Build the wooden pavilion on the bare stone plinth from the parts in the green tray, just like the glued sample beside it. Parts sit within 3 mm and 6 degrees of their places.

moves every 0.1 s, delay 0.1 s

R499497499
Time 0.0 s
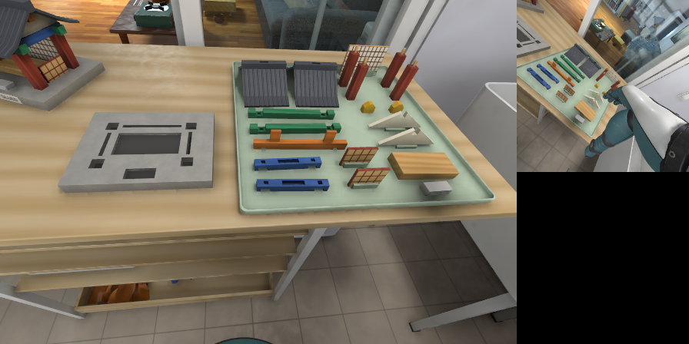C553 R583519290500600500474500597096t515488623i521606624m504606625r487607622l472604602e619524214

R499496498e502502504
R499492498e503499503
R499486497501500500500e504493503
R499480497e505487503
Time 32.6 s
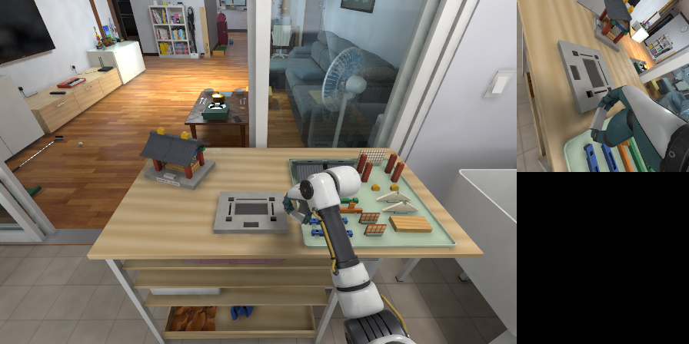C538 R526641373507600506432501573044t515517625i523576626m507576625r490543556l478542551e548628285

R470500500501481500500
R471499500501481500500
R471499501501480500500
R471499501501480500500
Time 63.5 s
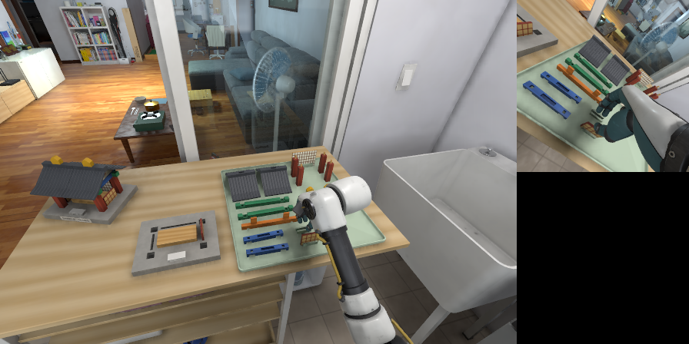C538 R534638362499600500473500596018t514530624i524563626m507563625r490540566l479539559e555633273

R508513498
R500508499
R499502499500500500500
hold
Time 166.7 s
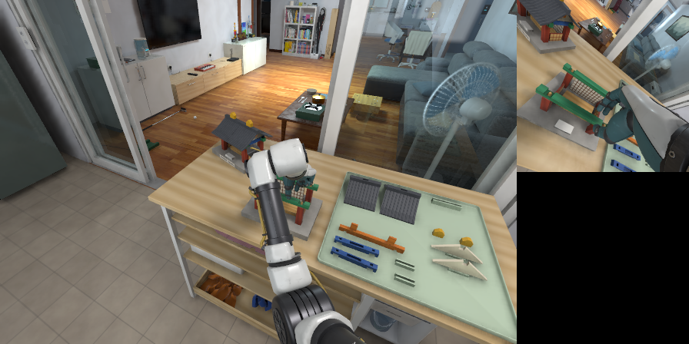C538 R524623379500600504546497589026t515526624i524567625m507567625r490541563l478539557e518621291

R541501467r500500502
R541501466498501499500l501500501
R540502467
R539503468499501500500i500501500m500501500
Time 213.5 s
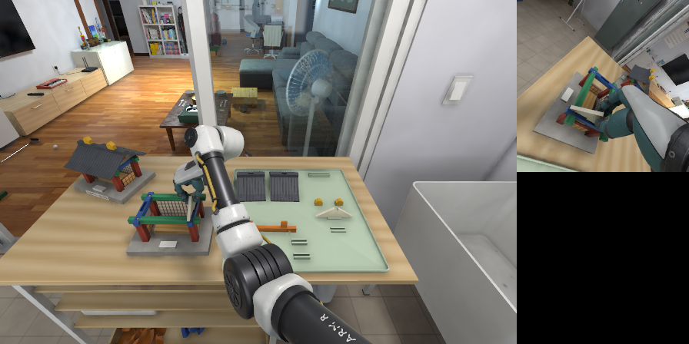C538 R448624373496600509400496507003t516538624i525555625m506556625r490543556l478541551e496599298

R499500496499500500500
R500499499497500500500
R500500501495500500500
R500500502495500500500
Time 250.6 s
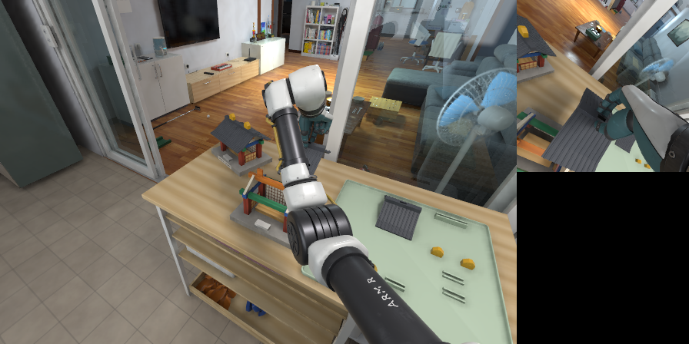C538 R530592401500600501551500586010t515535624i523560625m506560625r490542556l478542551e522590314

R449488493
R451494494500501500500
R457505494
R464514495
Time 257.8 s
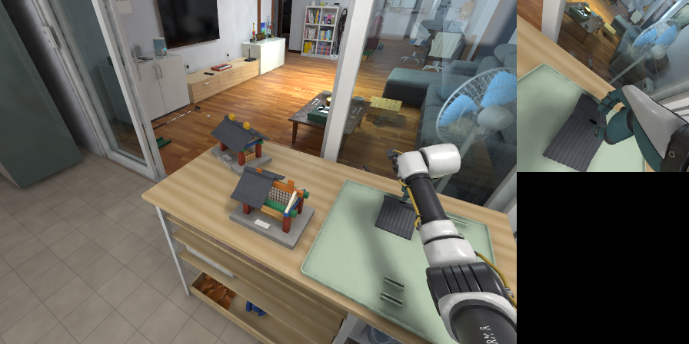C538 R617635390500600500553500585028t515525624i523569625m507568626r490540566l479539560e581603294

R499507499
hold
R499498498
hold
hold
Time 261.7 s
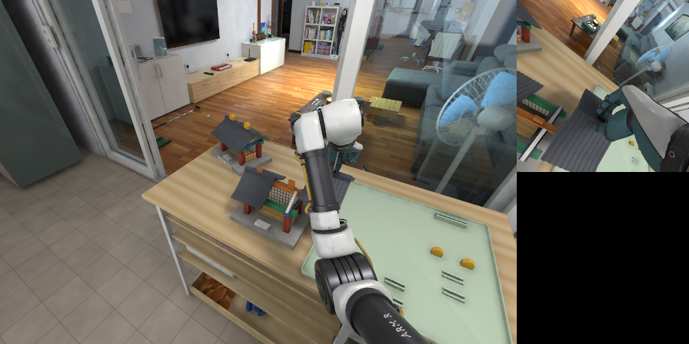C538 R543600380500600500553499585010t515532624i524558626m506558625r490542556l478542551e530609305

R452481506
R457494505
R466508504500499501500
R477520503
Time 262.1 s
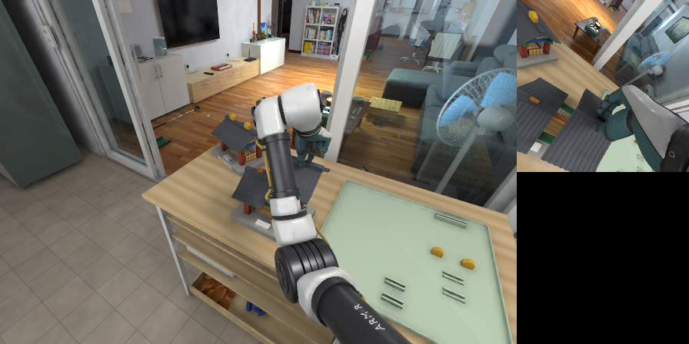C538 R526597382500600500553500585010t515532624i524558626m506558625r490542556l478542551e518604306

R488525501
R496522499i497490496r500501499
R498515499
R499506499
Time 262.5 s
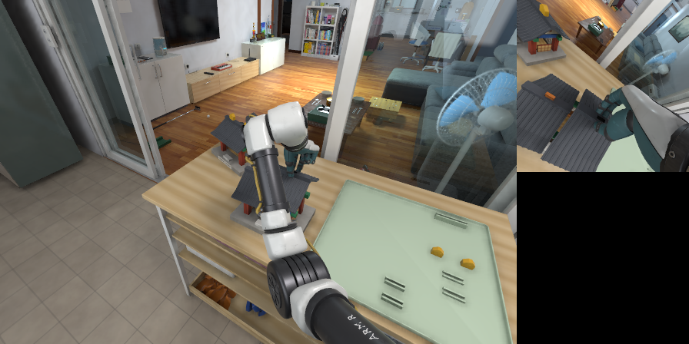C538 R522606383500600500552500585010t515532624i523558626m506558625r490543556l478542551e514608301

hold
hold
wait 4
R499499499501499499500
R499500499502497499500t501520493
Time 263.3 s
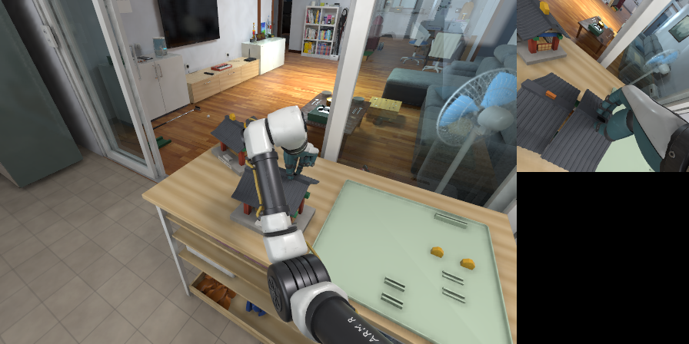C538 R522608383500600500552500585010t515532624i523558625m506557625r490543556l478542551e514609301

R499501499502496499500
R500501499
R500503499
R499503499
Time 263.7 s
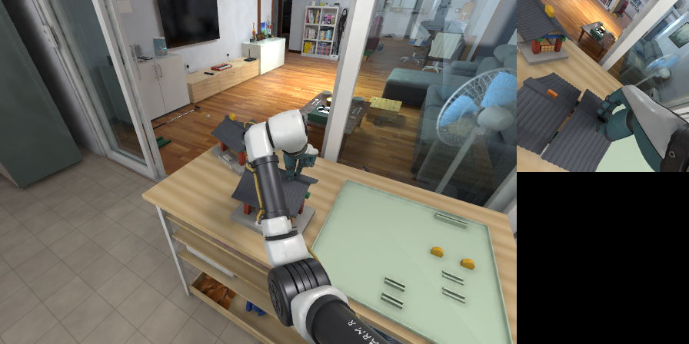C538 R522609384501600502549498587010t515532624i523558625m505557625r490543556l478542551e515611299

R499503499
R499503499
R499504499
R499504499499500499500
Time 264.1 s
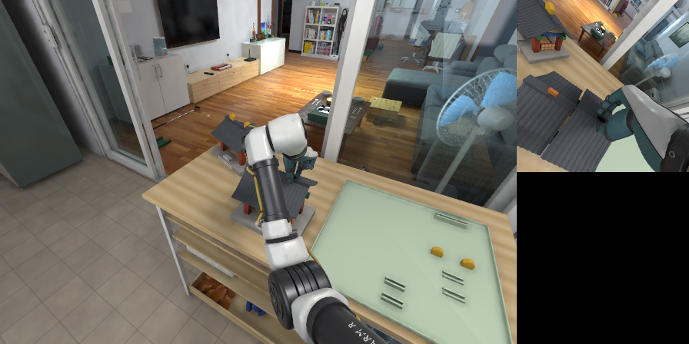C538 R522611384501600502549498587010t515532624i523558625m505557625r490543556l478542551e515612298

R499504498499500498500
R498504498499500498500
R499504499499500498500
R500503499
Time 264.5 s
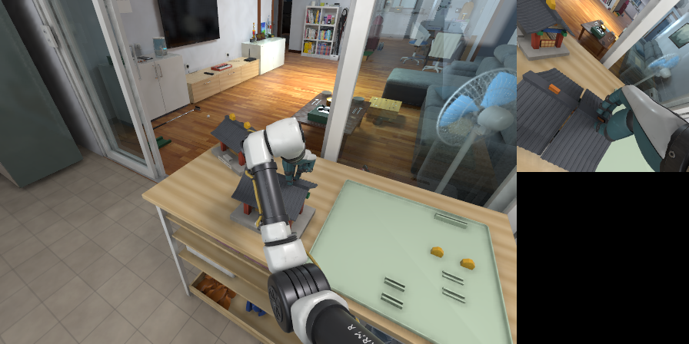C538 R522614384503600500549498587010t515532624i523558625m505557625r490543556l478542551e514613298

R500503499
R499504498t500520493m500490495
R499503498500500501500
R500501499501500502500
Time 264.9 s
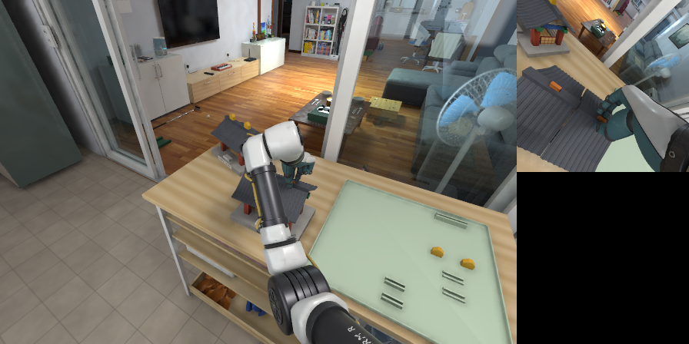C538 R522616384504600500549498587010t515532624i523558625m506558625r490543556l478542551e514614297

R500500499
R500500498501500502500
hold
hold
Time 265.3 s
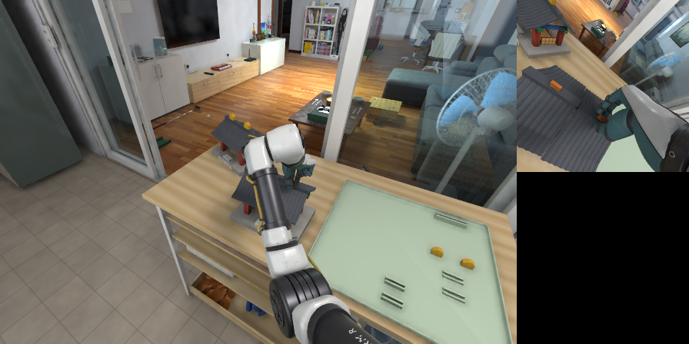C538 R522617384501600501549498587010t514532624i523558625m506558625r490543556l478542551e515615296

hold
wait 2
R499499499501500500500t500513496i499494498m500493497
R499498499t500503499i500499499m500498499
Rt500499500i500502500m500502500
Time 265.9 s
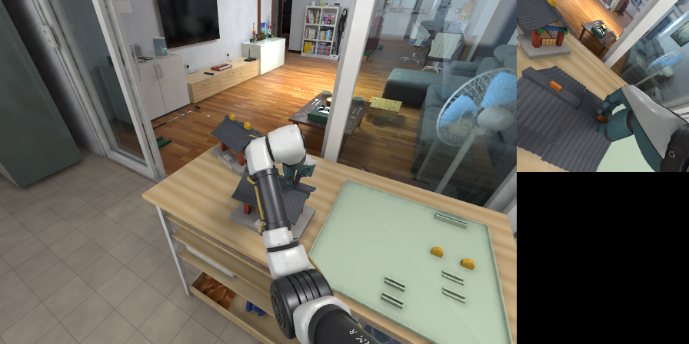C538 R522617384501600502549498587011t514531624i523558625m506558625r490543556l478542551e515615296

R499497499t500497500i500504500m500504500
R499493499t500494500i500508500m500508500r500499501l500500501
R499487498499500500500t500494500m500508500r500498504l501498503
R499477498t501497500i501505500m500505500r500497505l500499503
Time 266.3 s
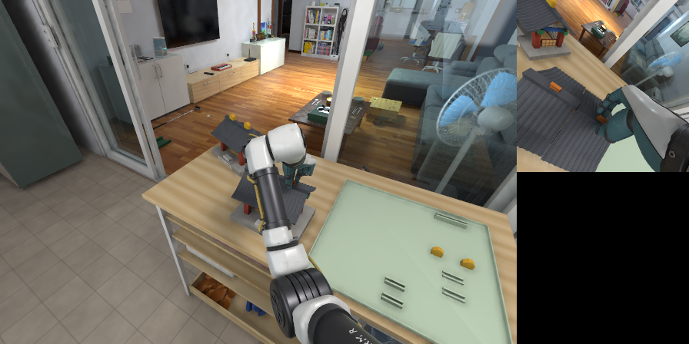C538 R522616384501600502549498587021t514527624i523564625m506564625r490542556l478542552e515615297

R500470499t501500500r500499506l501498505
R500473499l500499503
R499481499t500501500r500500502
R499490499t500501500r500500502l500500502
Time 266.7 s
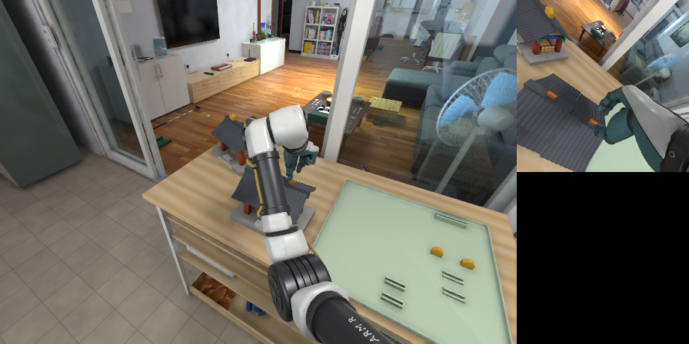C538 R522605384500600501549499587026t515526624i524567625m506567625r490541563l478540556e514608301

Rr500500502
hold
Rr500500502l500500502
B500501499
B501506490
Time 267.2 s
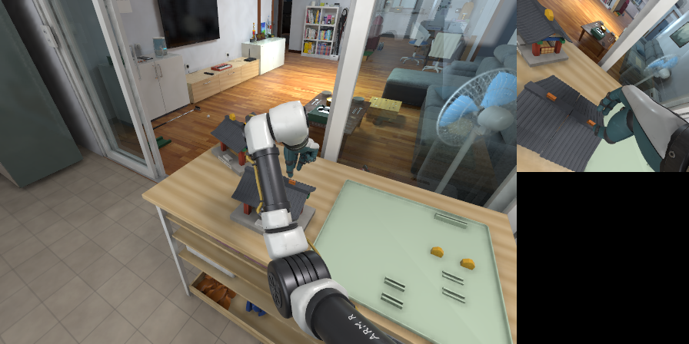C538 R522605384500600501549499587025t515527624i524567625m506567625r490540565l478540559e514608302

B502515473
R497498498 B504525456
B506531445
B506533442
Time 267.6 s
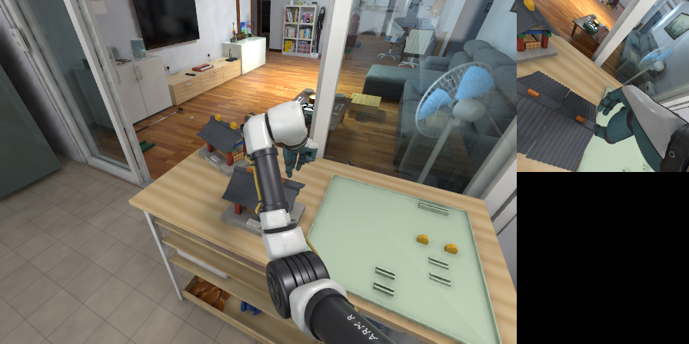C538 R521605383500600501549499587025t515527624i524567625m506567625r490540566l478540560e512608301

B505531445
B504524457
B502514475
hold
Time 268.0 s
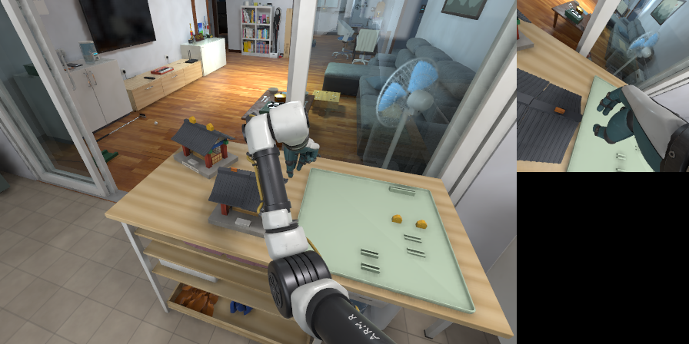C538 R523605384501600501549499587025t515527624i524567625m506567625r490540566l478540560e516608302

hold
hold
hold
hold
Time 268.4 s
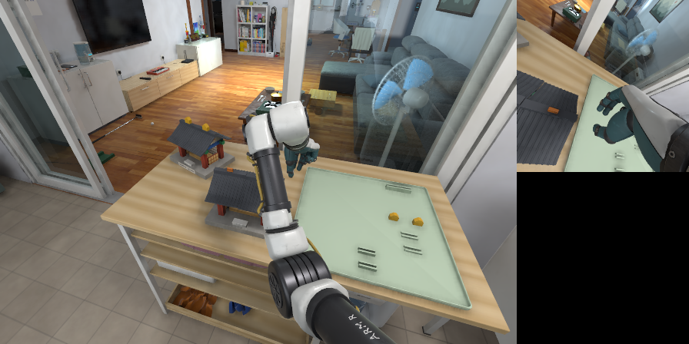C538 R522605384500600501549499587025t515527624i524567625m506567625r490540566l478540560e514608301

hold
hold
hold
hold
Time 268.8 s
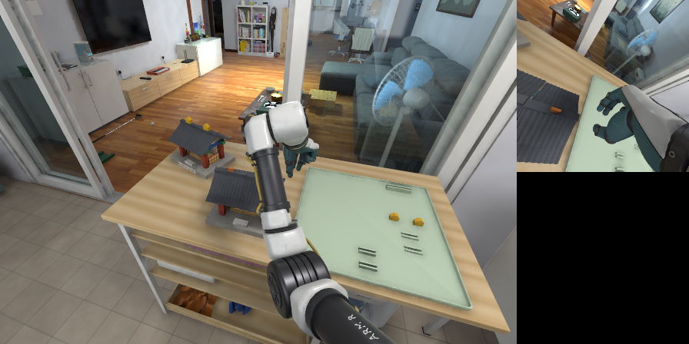C538 R522605384501600501549499587025t515527624i524567625m506567625r490540566l478540560e514608302

R506500498
R513503498500499500500
R526508498500498500500
R538512498500497500500
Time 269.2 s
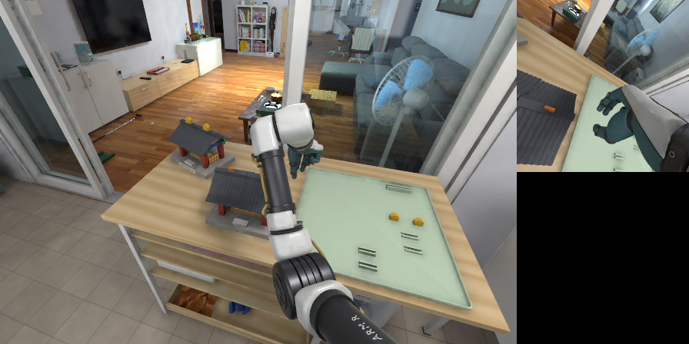C538 R526606384500600501548499588025t515527624i524567625m506567625r490540566l478540560e517609301

R547513498500497500500
R551514497500497500500
R551515497500497500500
R551516497500497500500
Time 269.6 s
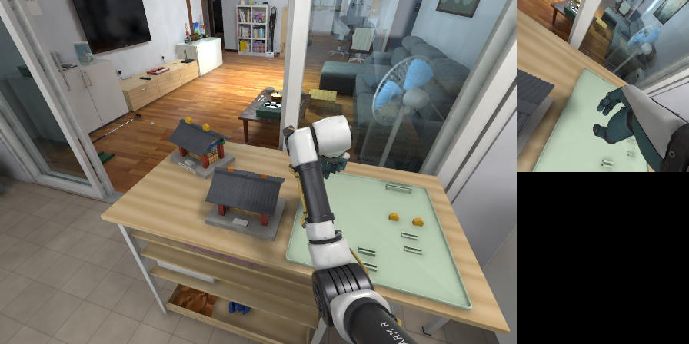C538 R546613383500600500544499590025t515527624i524567625m506567625r490540566l478540560e535615300

R551516498500497500500
R551515498500497500500
R551515497501497500500
R551515497501497500500
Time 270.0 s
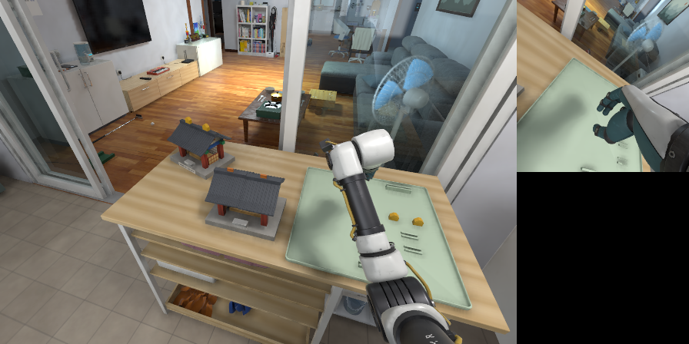C538 R571622382500600500539500592025t515527624i524567625m506567625r490540566l478540560e566616292

R551515497500497500500
R551515498500497500500
R551515498500497500500
R551515497501497500500t500499500i500501500m500501500
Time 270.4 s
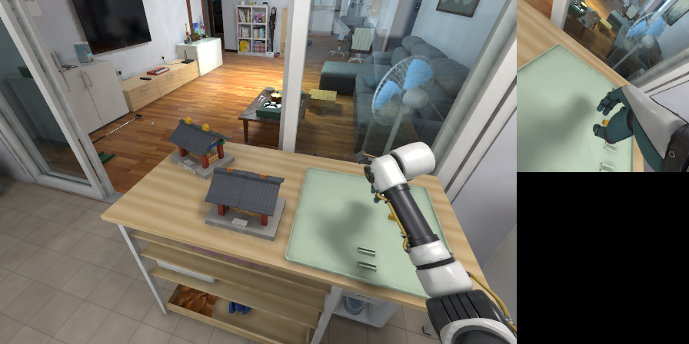C538 R593629382500600500535500594025t515527624i524567625m506567625r490540566l478540560e585610284

R551515497501497500500
R551515498500497500500
R551515498500497499500
R550516498501497499500
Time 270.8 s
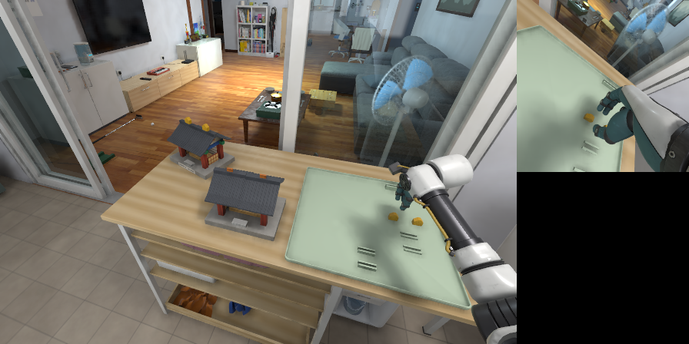C538 R612636382499600500531501595027t515526624i524568625m506568625r490540566l478540560e594604280

R544519498501497500500
R536521498500498500500
R519519498
R505515498
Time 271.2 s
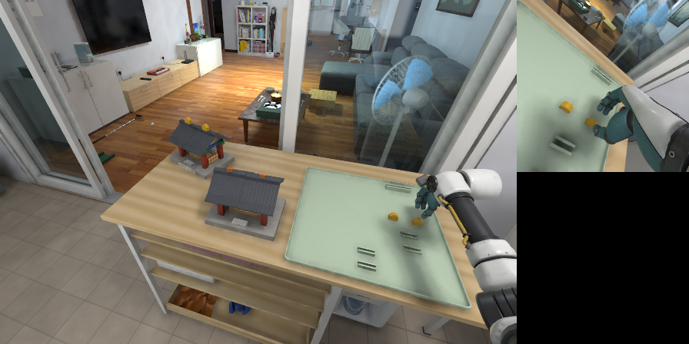C538 R631646381499600500527501596027t515526624i524568625m506568625r490540566l478540560e594600283

R499507498
hold
hold
hold
R499498499
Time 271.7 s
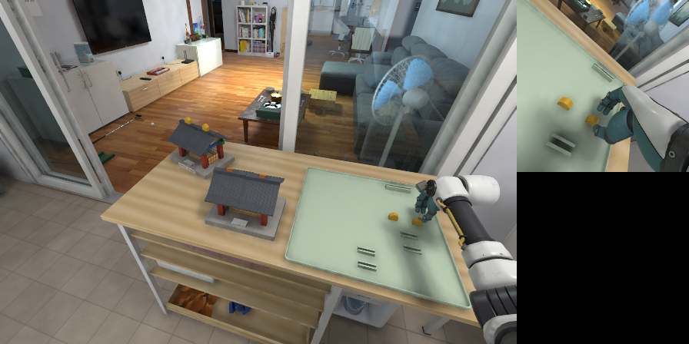C538 R631648381500600500527500596027t515526624i524568625m506568625r490540566l478540560e593601283

hold
hold
hold
R499501498i500499500
R498505499500499500500t500501500m500499500
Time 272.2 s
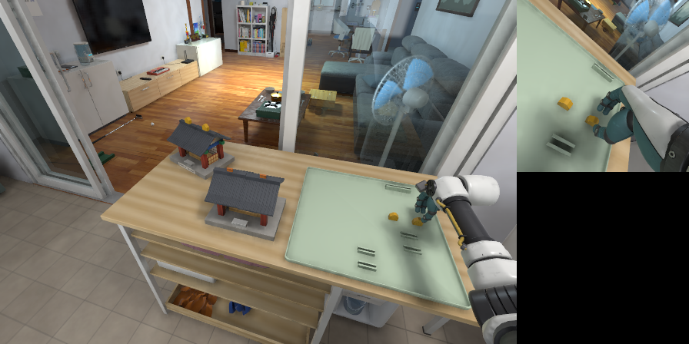C538 R631649381500600500527500596027t515526624i524568625m506568625r490540566l478540560e593601283

R498510499t500506499i500498499m500497499l501500499
R498512499t500503500i500497500m500497500l501500500
R499511499t500504499m500498499
R499507499t500503500i500497500m500496500
